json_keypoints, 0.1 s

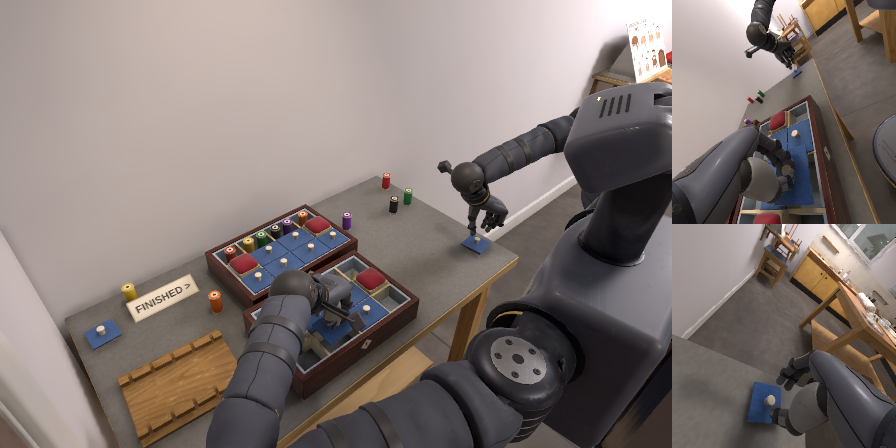R 363 -357 61, 0 0 -100, -33 -94 0, 28, tips 15 25 124, 24 68 125, 6 68 125, -10 40 66, -21 39 60. L 401 166 107, 7 -9 -99, -23 97 -11, 4, tips 15 -36 124, 24 -56 126, 6 -53 125, -10 -43 56, -22 -42 51. Base. Camera 11 584 776, 55 -58 -60, -73 -69 0
{"right": {"points": [362.5, -357.2, 180.8, 370.8, -334.3, 60.8, 354.8, -380.0, 60.7], "thumb": [14.7, 24.9, 124.4], "index": [23.5, 68.3, 125.2], "middle": [6.0, 68.4, 125.0], "ring": [-9.9, 40.4, 66.3], "little": [-21.1, 38.9, 59.8]}, "left": {"points": [391.6, 177.4, 226.2, 397.8, 177.9, 105.7, 403.3, 154.8, 108.3], "thumb": [14.7, -35.7, 124.3], "index": [23.7, -55.9, 125.9], "middle": [6.2, -53.3, 124.7], "ring": [-9.8, -42.9, 56.0], "little": [-21.9, -41.7, 50.7]}, "base": [0.0, 0.0, 0.000]}

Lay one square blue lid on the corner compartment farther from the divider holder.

{"right": {"points": [361.5, -356.5, 161.6, 369.7, -333.4, 41.7, 353.7, -379.3, 41.6], "thumb": [14.7, 25.0, 124.4], "index": [23.5, 68.2, 124.9], "middle": [5.9, 68.5, 125.0], "ring": [-10.0, 40.3, 66.0], "little": [-21.6, 38.9, 60.1]}, "left": {"points": [397.1, 180.8, 212.1, 398.5, 176.9, 91.7, 402.9, 157.5, 94.1], "thumb": [16.6, -46.8, 120.7], "index": [22.0, -48.1, 123.5], "middle": [5.9, -50.1, 123.1], "ring": [-10.0, -42.3, 55.8], "little": [-21.6, -41.7, 50.6]}}
